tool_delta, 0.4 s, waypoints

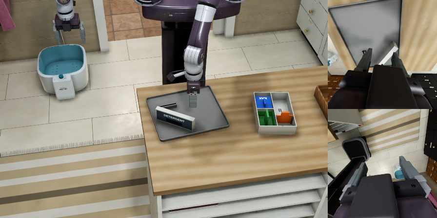R -423 1130 1541, 0 100 0, -100 0 -6, 94. L 90 1228 1268, 1 100 1, -3 1 -100, 58. Base. Camera 1361, -2 71 70, 100 2 0

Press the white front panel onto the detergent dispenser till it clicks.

R500500500 L422515511499500546500 B500500500
